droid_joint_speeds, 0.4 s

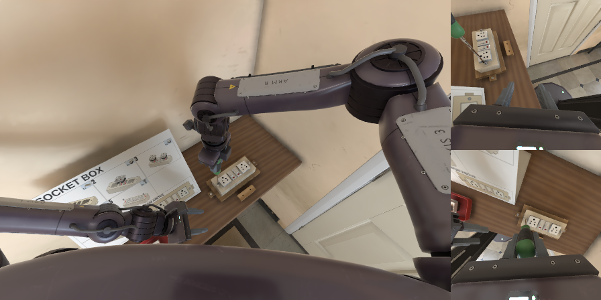R joints 95 0 -111 85 -69 6 109, 436 58 212, 0 0 -100, 92 -40 0, 29. L joints 58 68 -124 125 3 -15 -142, 276 96 112, 25 -62 -74, -94 -34 -4, 49. Torso joints 926. Base. Head 4 57. Camera 127 8 774, 55 4 -84, 7 -100 0

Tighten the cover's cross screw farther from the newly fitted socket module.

[0.26, -0.11, -0.32, 0.09, 0.35, 0.22, -1.92, 1.00, -0.01, -0.01, 0.00, -0.01, 0.01, 0.01, 0.00, 0.55, 0.004, 0.000, 0.000, 0.000, 0.00, 0.00]
